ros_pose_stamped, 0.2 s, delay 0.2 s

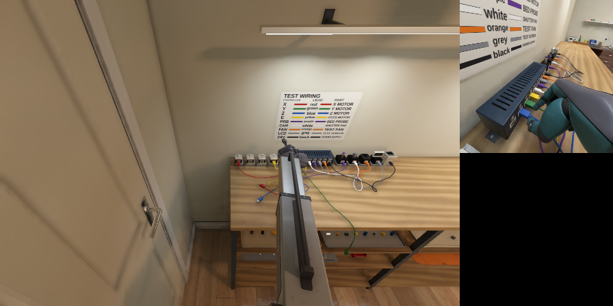R 751 -468 925, 50 -11 -86, -22 -98 0, 2, tips 15 32 120, 15 65 123, 7 32 71, -7 29 65, -17 30 57. Base. Camera 35 144 1704, 74 -23 -64, -30 -95 0
pose: {position: {x: 0.7512, y: -0.4675, z: 0.9252}, orientation: {x: 0.959, y: -0.108, z: 0.262, w: 0.028}}
gripper: {position: 0.0016}
thumb: {thumb_x: 0.0149, thumb_y: 0.0322, thumb_z: 0.1205}
index: {index_x: 0.0153, index_y: 0.0653, index_z: 0.1226}
middle: {middle_x: 0.0071, middle_y: 0.0322, middle_z: 0.0711}
ring: {ring_x: -0.0075, ring_y: 0.0291, ring_z: 0.0655}
little: {little_x: -0.0171, little_y: 0.0301, little_z: 0.0570}
base: {forward: 0.0000, left: 0.0000, turn_left: 0.000}

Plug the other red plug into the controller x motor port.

pose: {position: {x: 0.7145, y: -0.3818, z: 0.9327}, orientation: {x: 0.964, y: 0.024, z: 0.264, w: -0.007}}
gripper: {position: 0.0127}
thumb: {thumb_x: 0.0149, thumb_y: 0.0246, thumb_z: 0.1219}
index: {index_x: 0.0152, index_y: 0.0702, index_z: 0.1227}
middle: {middle_x: 0.0061, middle_y: 0.0344, middle_z: 0.0829}
ring: {ring_x: -0.0082, ring_y: 0.0309, ring_z: 0.0740}
little: {little_x: -0.0174, little_y: 0.0317, little_z: 0.0696}
base: {forward: -0.0002, left: 0.0000, turn_left: 0.000}
